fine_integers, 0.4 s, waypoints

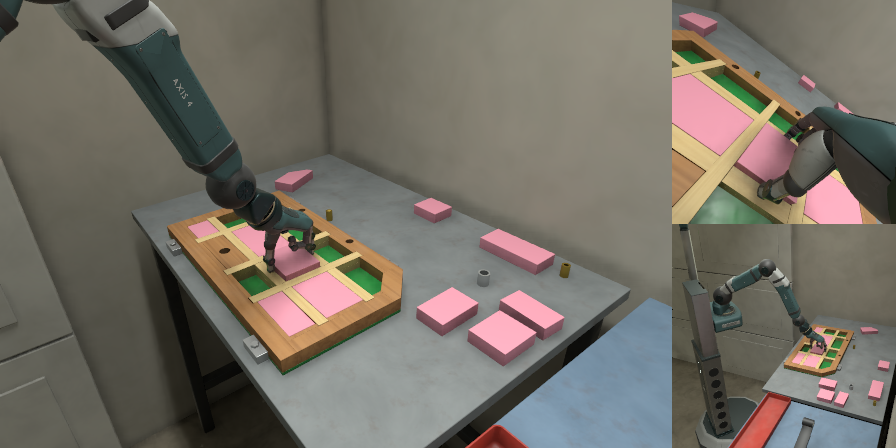R 519 -359 46, 11 9 -99, 62 -78 0, 50, tips 14 2 124, 15 90 126, 6 44 67. Base. Camera -225 -505 524, 88 7 -48, 5 -100 -5
51860,-35872,4561,-29091,-10178,-2144,4991,1449,217,12413,1517,9021,12551,643,4396,6679,0,0,0

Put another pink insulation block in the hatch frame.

51866,-35874,4568,-29094,-10170,-2135,5813,1445,-270,12404,1498,9585,12528,641,4397,6668,-1,0,1
